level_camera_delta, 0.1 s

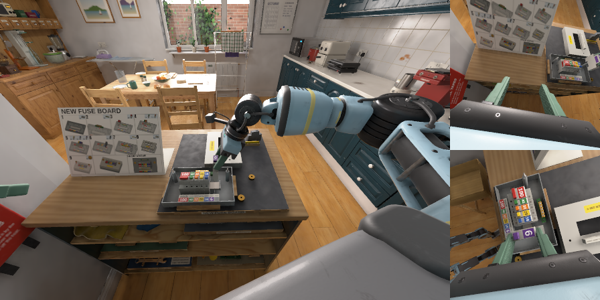R -25 364 375, -43 90 -1, -1 1 100, 44. L -415 232 167, 6 75 66, 100 0 -9, 62. Base. Head -20 40. Camera 532, 0 64 77, 100 0 0

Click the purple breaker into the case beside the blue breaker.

R491530496501497500490 L500499500500500500500 E501500
